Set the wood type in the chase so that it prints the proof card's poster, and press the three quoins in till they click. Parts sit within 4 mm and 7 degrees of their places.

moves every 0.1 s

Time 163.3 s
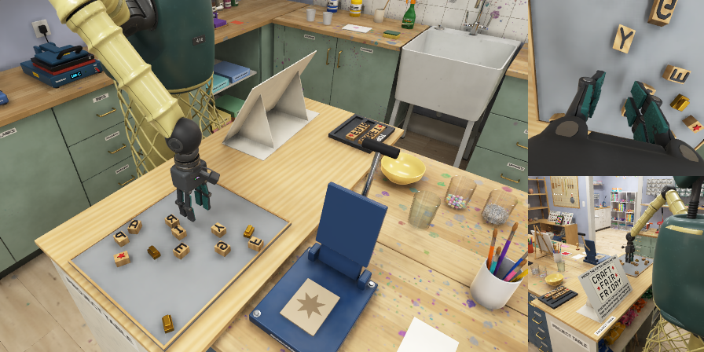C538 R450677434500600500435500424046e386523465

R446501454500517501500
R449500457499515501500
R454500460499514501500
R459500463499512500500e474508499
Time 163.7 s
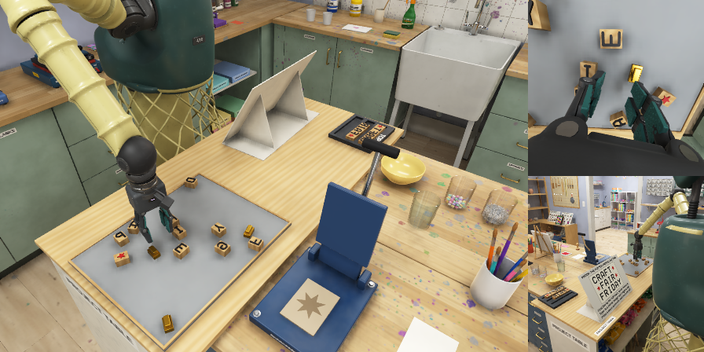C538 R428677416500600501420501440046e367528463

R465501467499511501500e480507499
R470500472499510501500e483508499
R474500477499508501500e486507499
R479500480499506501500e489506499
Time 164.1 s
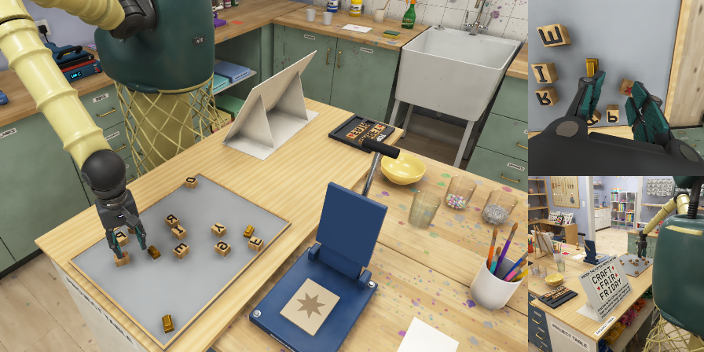C538 R415678404500600500412500452046e358532463

R486499484499504500500e494504499
R492500490500503500500
R497499494
R499499498
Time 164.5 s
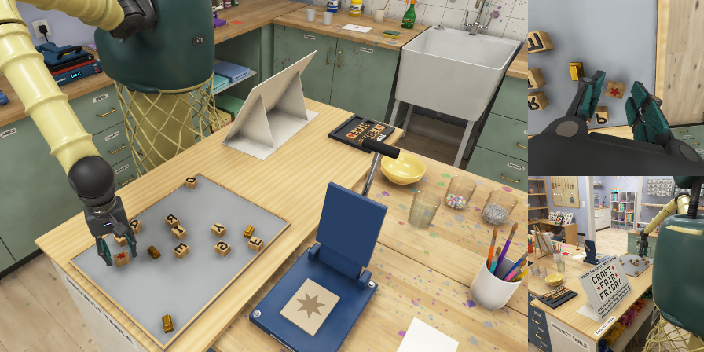C538 R412678399500600500410500455046e356534462

R500499500
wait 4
R501499501
hold
R501499501
hold
hold
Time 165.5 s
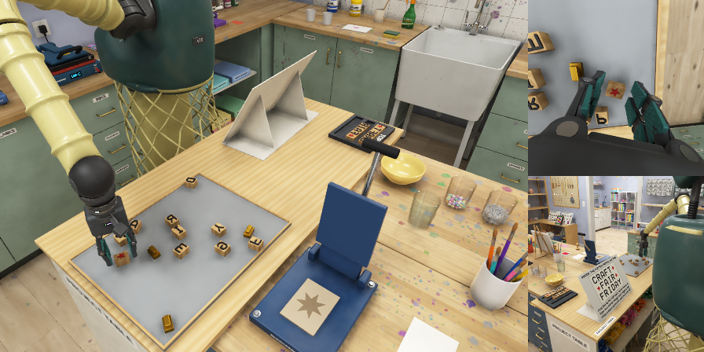C538 R412678399500600500411500455046e356534462

R500504501
R500509501500499500500
R500512501
R501512500
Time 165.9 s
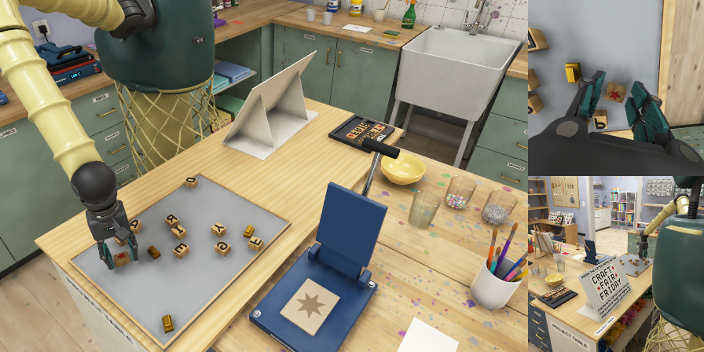C538 R412681399500600500411500454046e357536461

R501509500
R500506501499500500478
hold
R500500501500500500500
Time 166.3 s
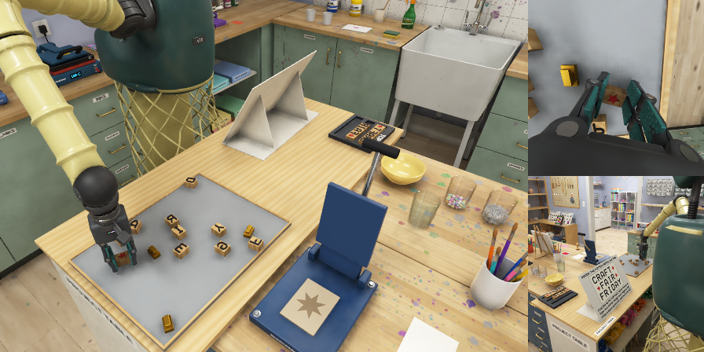C538 R412684399500600500411500454033e358538460

hold
R500498501
R500488501
R501478501
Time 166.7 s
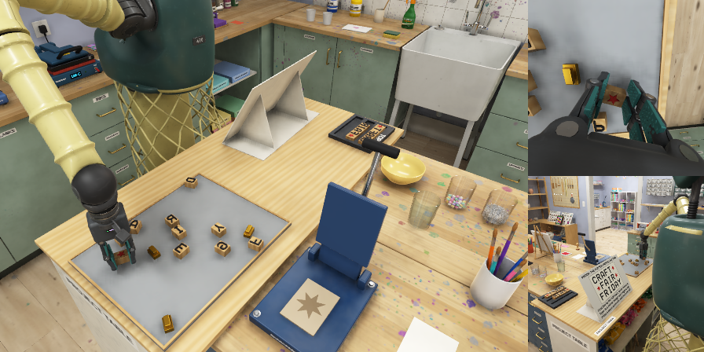C538 R412681399500600500411500454032e357537461

R502473502
R503475504
R507480507500498500500e501485507
R512485510500496500500e506487505
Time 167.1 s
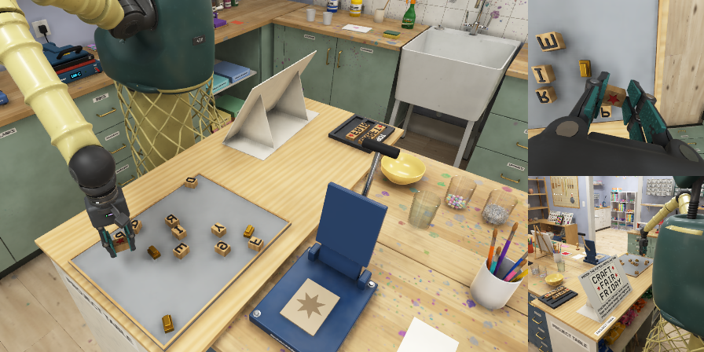C538 R414672401501600499412500453032e355530464

R517491514500495501500
R521496519500494501500
R526499523500492500500
R531499527501491500500
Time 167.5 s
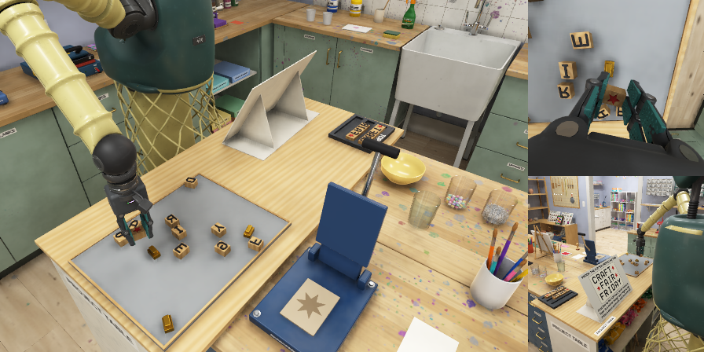C538 R424670410500600499417499444032e360526465

R535499531501489500500
R540499535500488500500e527491502
R545500539500486499500e534490503
R549499543500485499500
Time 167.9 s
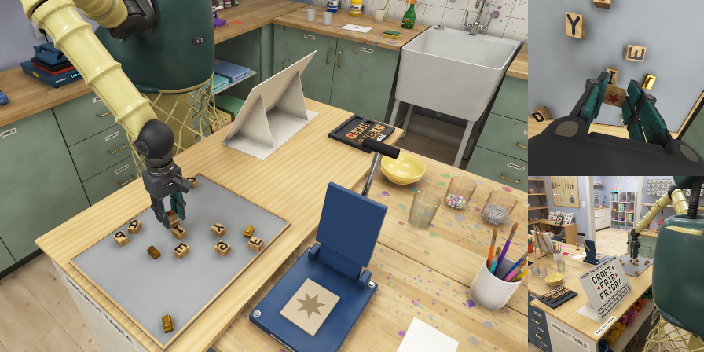C538 R443670425500600499430499428032e373522466

R552499546500484500500
R555499548501484500500
R556499550501484500500e546495506
R556499550501483499500e548495509
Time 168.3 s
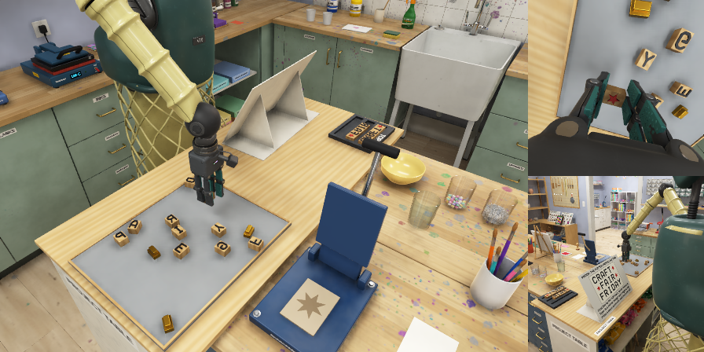C538 R467670447499600500450499413032e393519468

R557500550500483499500e548498510
R557499549500484499500e547501510
R556499549501484499500e547502512
R556500549501483499500
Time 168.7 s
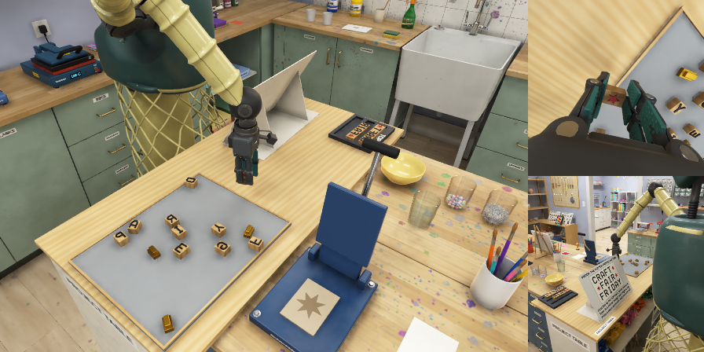C538 R489670465499600500471499404032e415518473

R557500549500483499500
R557499549500484500500
R556499549501483500500e546509518
R556500549501483499500e545510520
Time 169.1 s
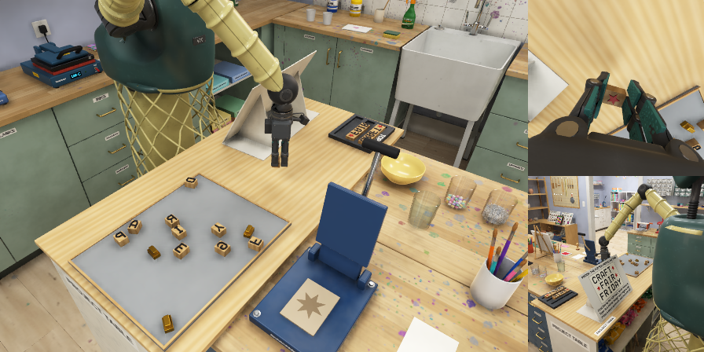C538 R518671490499600500500500400032e437521481

R557500549500484499500
R557500549500484499500
R557499549500483499500
R556500549500483499500e542518524
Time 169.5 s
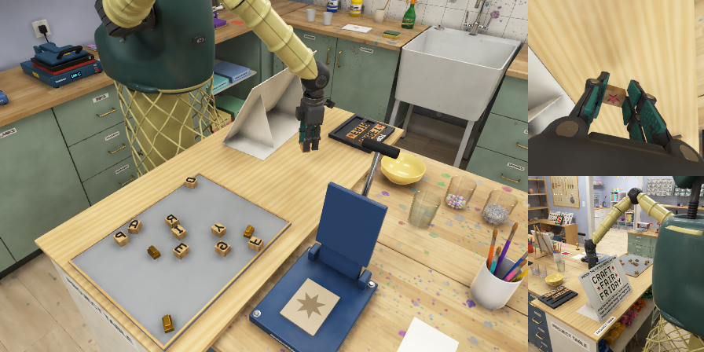C538 R543671512499600500525500403032e456529490

R556500549500483499500e542520527
R557500549500483499500e541523528
R557500549500484499500e540525530
R557500549500484499500e539527532
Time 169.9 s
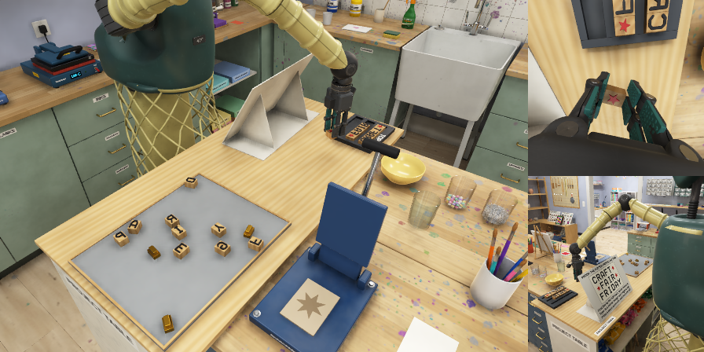C538 R565671530499600499546500411032e475539502

R557500549500483499500e538529535
R557500549500483499500e537531538
R556501550500485499500e536533542
R553503549500488499500e534535545
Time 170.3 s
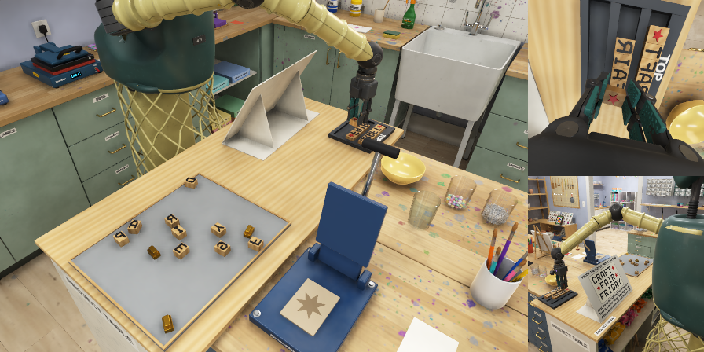C538 R593671555499600500568501427032e492553519

R547507544500491499500e529535544
R538510536500493499500e523533539
R521507520500496498500
R507502505
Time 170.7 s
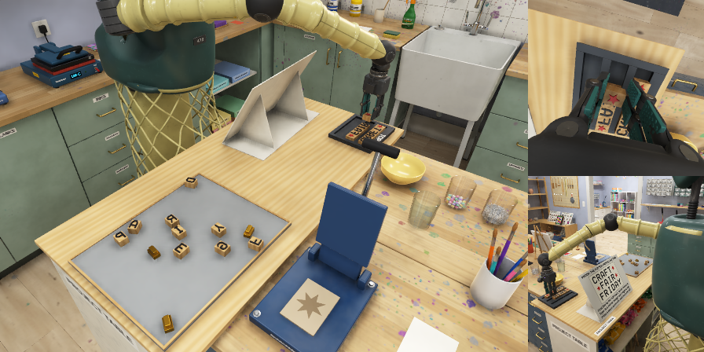C538 R606675568500600500574500433032e502566535

hold
hold
hold
hold
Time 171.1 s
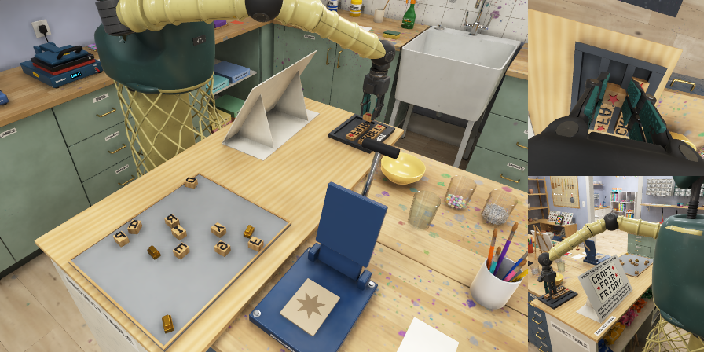C538 R606674568500600500574500433032e502566534

R500500499
R499501498
hold
R500500500
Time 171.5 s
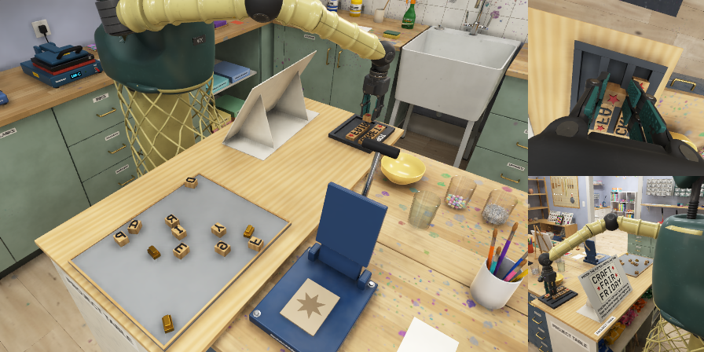C538 R606675567500600500574500433032e502566534

hold
hold
R508503508500499500500
R515507516500498500500e509522516
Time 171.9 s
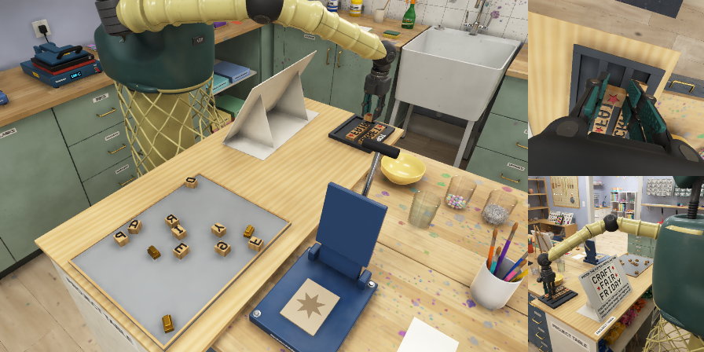C538 R608675569500600501575500434032e502568536

R513508516e508521514
R508506509499499500500e504515508
R504502504e501508504
R501501502e501504502
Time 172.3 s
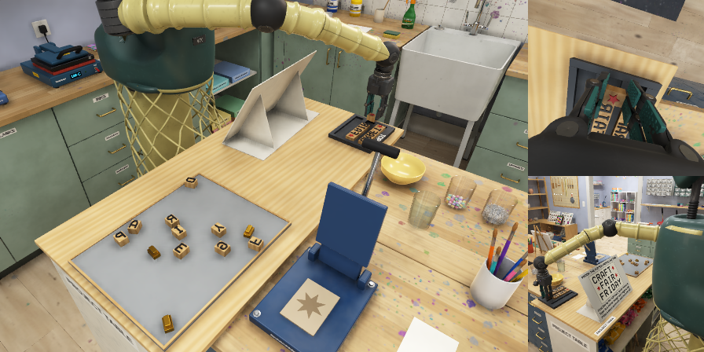C538 R612677573500600500576500435032e505575540

R501501500
R500503500
hold
R499501500
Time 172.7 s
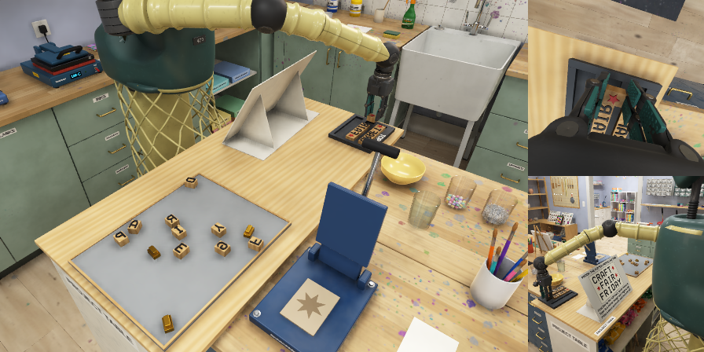C538 R612678573500600500576500435032e505576540

hold
hold
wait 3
R499499500
hold
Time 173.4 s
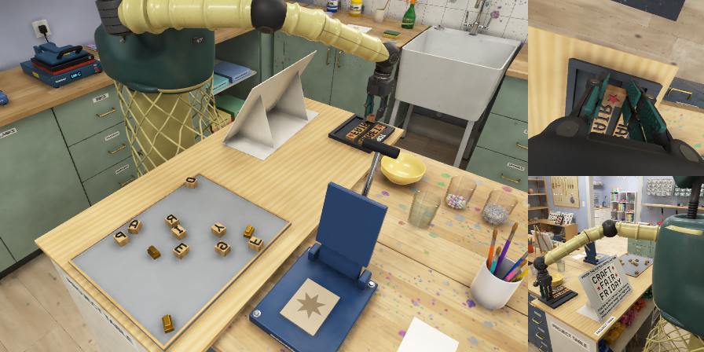C538 R612678573500600500576500435032e505576540

hold
hold
R494500499
R488502497499499499500
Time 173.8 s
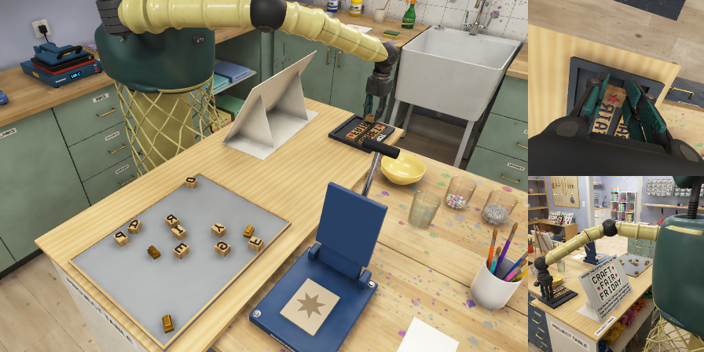C538 R610679573500600499576500435032e504575539

R490505497497498495500
R496509499494499492500e498491495
R499509501494500493500e499497497
R500506502496500496500e499500498
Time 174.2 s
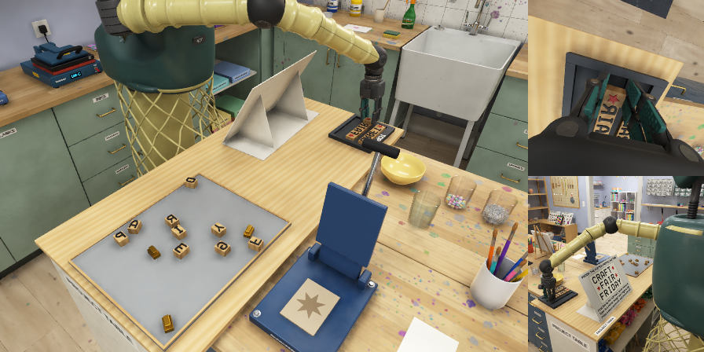C538 R608682573509599492576488436032e503571536

R498502502e499500498
R497501502
R499501501503500504500
R501503500506500508500
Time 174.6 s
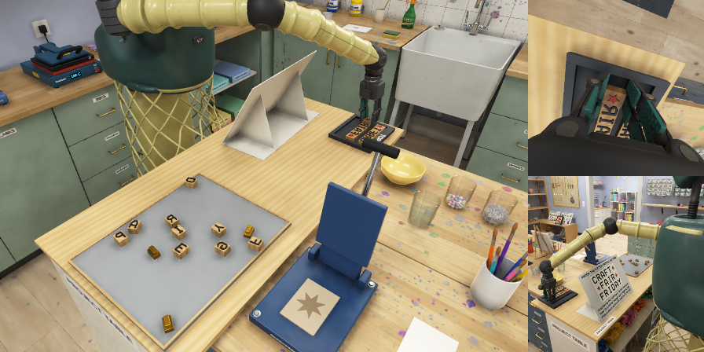C538 R608683573506600494576491436032e503573535

R501505500507500507500
R501505500505500505500
R500504500
R500503501
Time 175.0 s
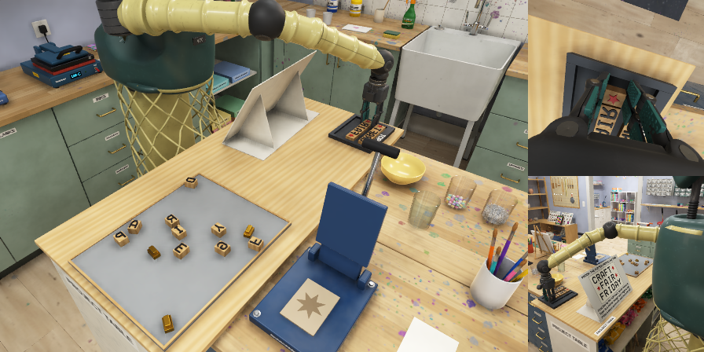C538 R608684572500600500577500436032e504580535

R500502501
hold
hold
R500501500500500500515
R500500500500500500505
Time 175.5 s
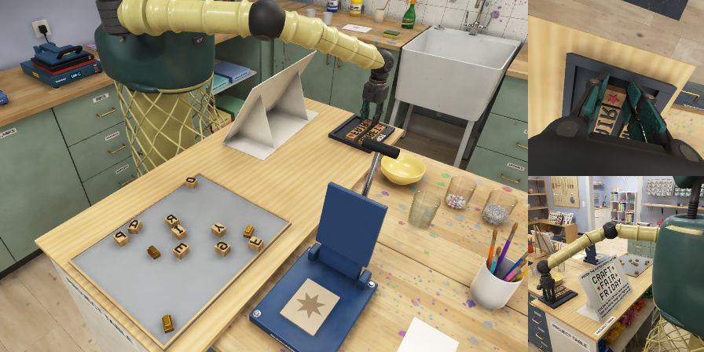C538 R608685572500600499577500436037e504580536

R500499500
R500496500
R499489500
R499481500
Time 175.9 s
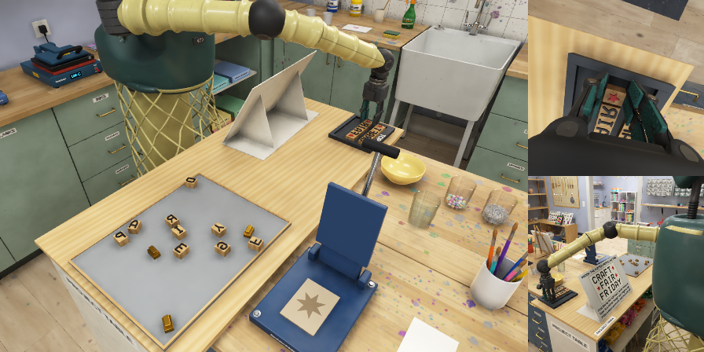C538 R608683572500600499577500436038e503579535

R499476499
R498476497500500500508
R493483491
R488490482
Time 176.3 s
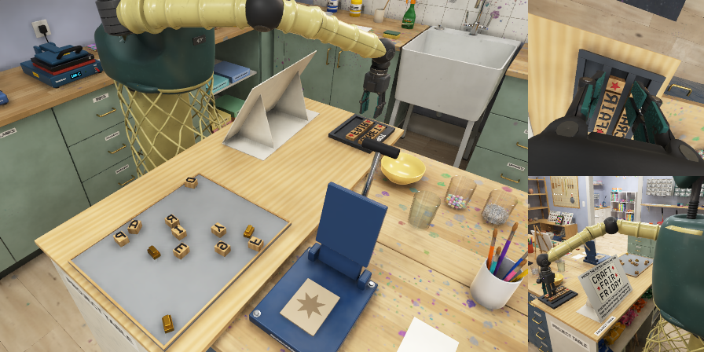C538 R607673571500600499577499436046e501572532

R479495470501499500500
R471498459501498501500e479483460
R466499451500498501500e474482456
R462500447500498500500e470482453
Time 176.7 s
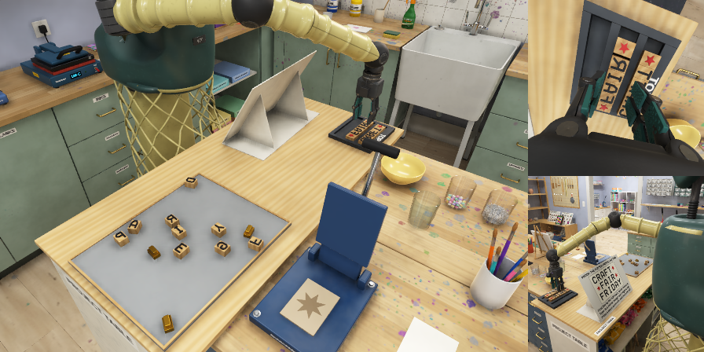C538 R595672554500600499578499438046e493564515

R461500446500498500500e467484453
R461500445500498501500e466487456
R462500445501498501500e464489458
R462499445501498501500
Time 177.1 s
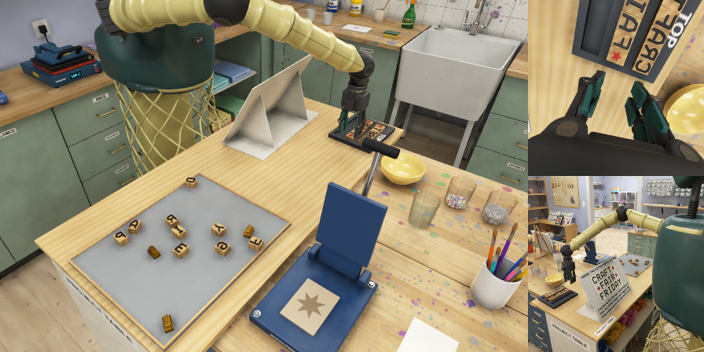C538 R578672530501600500580499440046e477558495

R461500445500498501500
R461499445500498501500
R462499446500498501500
R462500446500498501500
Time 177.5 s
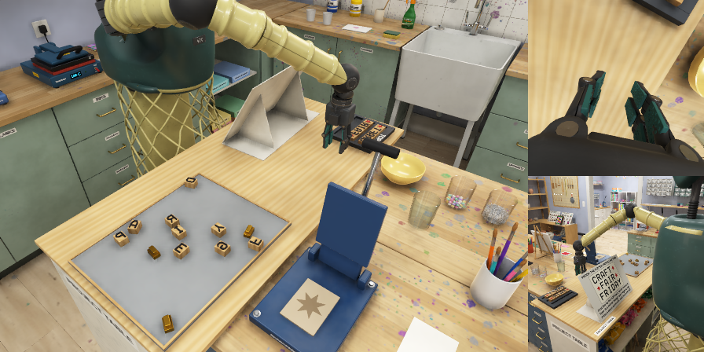C538 R560672506501600500582500443046e459555479

R462500446500498501500
R462500445500498501500e460496475
R462499445500498500500
R462499446499498500500
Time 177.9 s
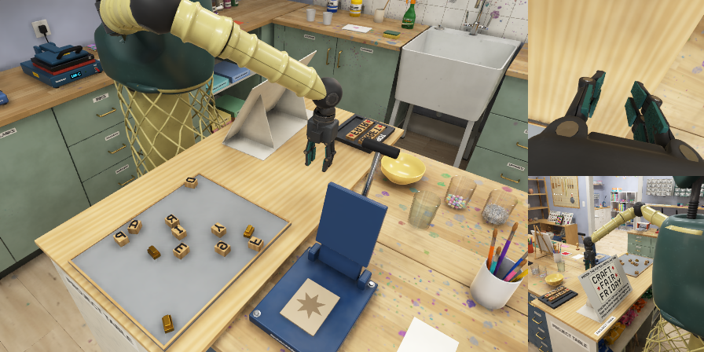C538 R543672482501600500584500446046e440554467

R462500446499498501500
R462500446500498501500
R462500446500498500500
R462499446500498500500
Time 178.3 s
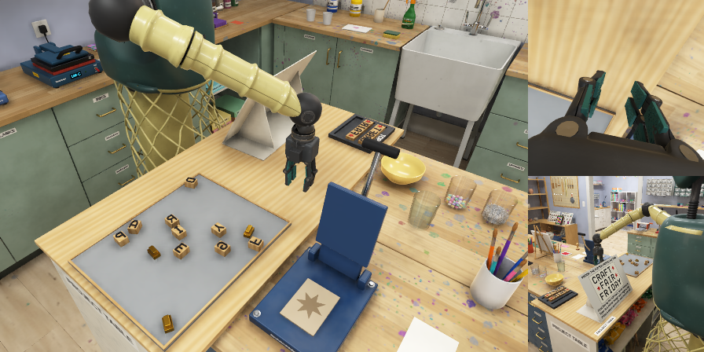C538 R526672458501600500586500448046e420556459

R462499446500498501500
R462500446500498501500
R463501447
R464502447499499500500
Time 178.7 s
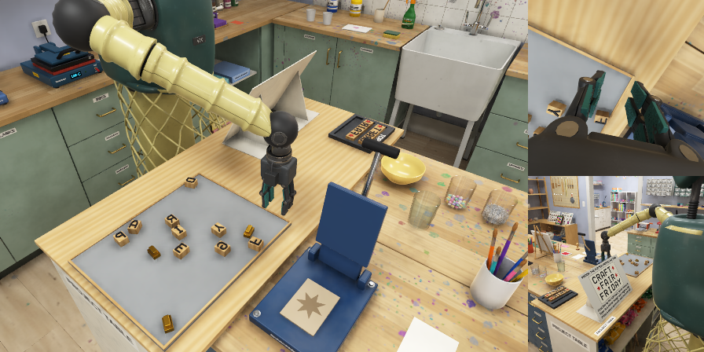C538 R509672434500600501587500451046e404559453

R469506452499499500500
R475509460499499500500
R482509470
R487507478
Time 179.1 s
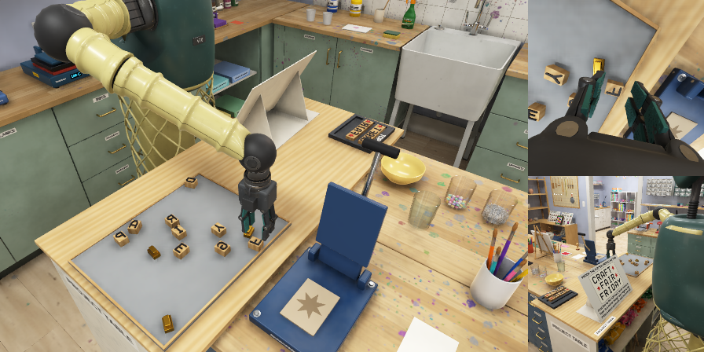C538 R497676415500600500588500452046e395564451

R492505487
R496504492
R498502497
R500501499
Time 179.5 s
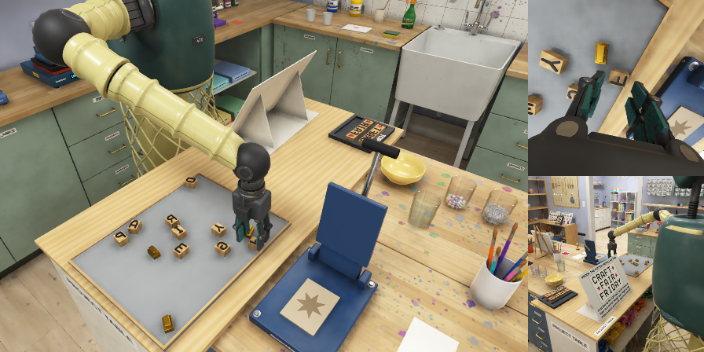C538 R494678411500600500588500452046e394566451

R500500500
hold
hold
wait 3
R501499502
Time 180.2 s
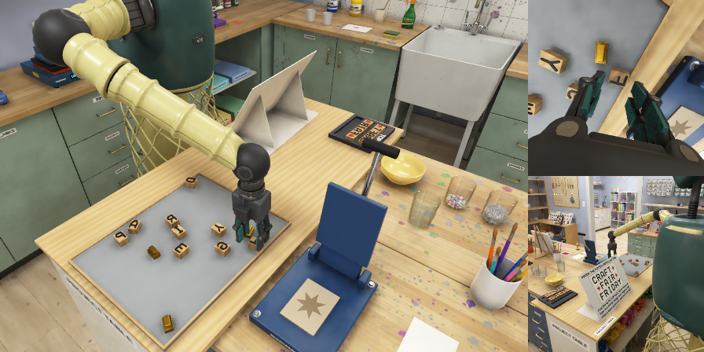C538 R494678411500600499588500452046e394566451

hold
hold
hold
R500504500500499500500
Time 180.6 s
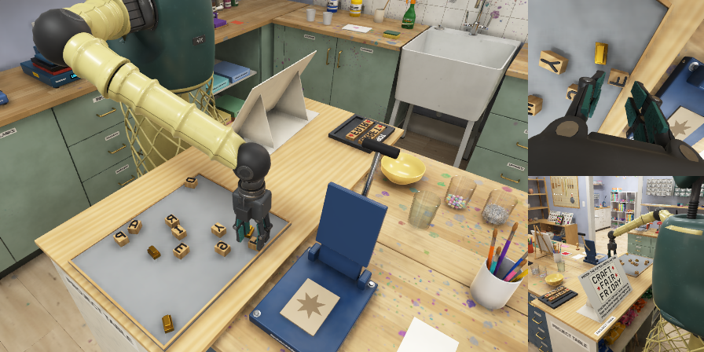C538 R494678411500600499588500452046e394566451

R501509500
R501513500
R500512501500499500500
R500509501
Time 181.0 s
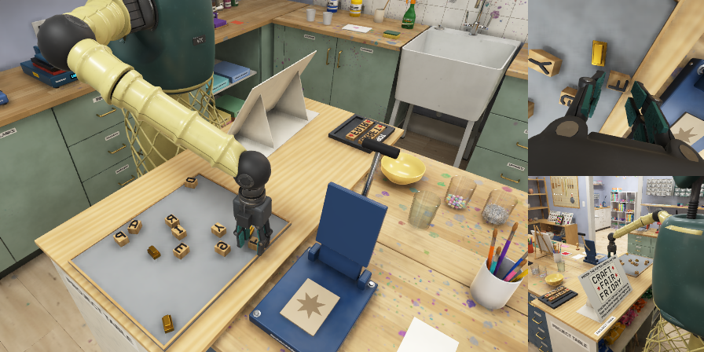C538 R494683411500600500588500453046e395568451

R500506501500500500478
hold
hold
hold
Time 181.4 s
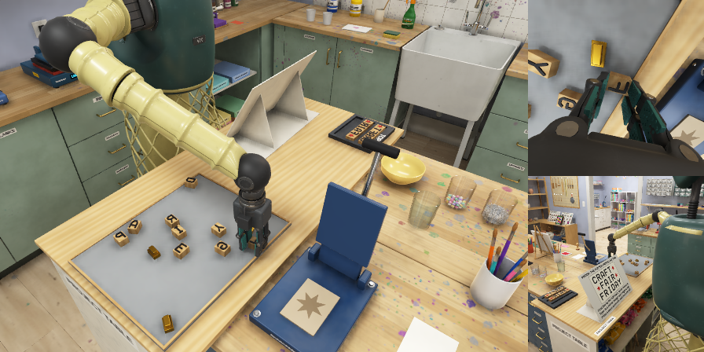C538 R494685411500600500588500453032e396569451

R500497501
R500489501
R501479501
R501474502
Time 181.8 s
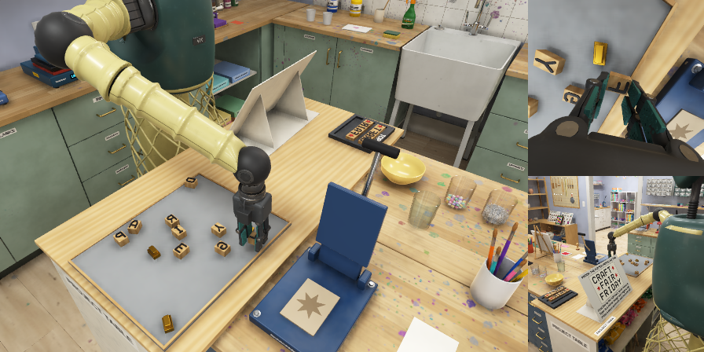C538 R494679411500600500588500453032e395567451

R501475504
R505480510
R510485519500501501500e506487503
R516491531500502501500e511487504
